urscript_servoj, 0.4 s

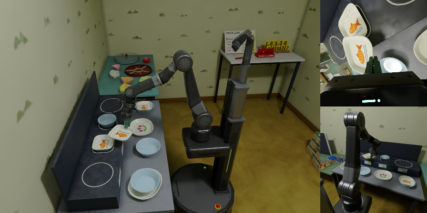R joints -3 27 85 28 57 18, 567 53 187, 22 41 -89, -43 -78 -46, 2. Torso joints 410. Base. Camera 439 1198 1055, -7 -84 -54, -100 8 -1
servoj([-0.0446, 0.4749, 1.4785, 0.4928, 0.9889, 0.3093])
rq_move(251)
set_torso([0.410])
set_base([0.000, 0.000, 0.0000])

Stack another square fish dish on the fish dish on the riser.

servoj([-0.1257, 0.4606, 1.5161, 0.3909, 0.8174, 0.7103])
rq_move(255)
